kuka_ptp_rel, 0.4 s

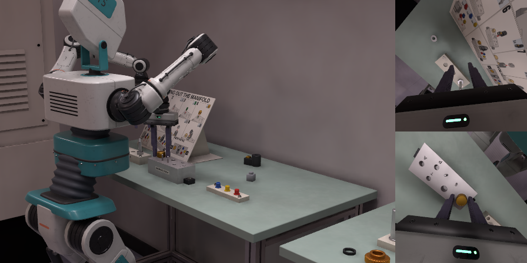R joints 130 18 -125 124 -65 56 60, 321 -72 895, 0 -1 -100, -45 89 -1, 43. L joints 129 35 -125 105 118 -73 108, 440 175 956, 0 0 -100, 79 -61 0, 44. Torso joints 311. Base. Camera -1121 -1632 1462, 71 67 -22, 69 -73 0

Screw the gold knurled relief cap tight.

R: PTP_REL {A1 -5.62, A2 3.30, A3 5.39, A4 -0.01, A5 -4.55, A6 5.79, A7 -45.05}
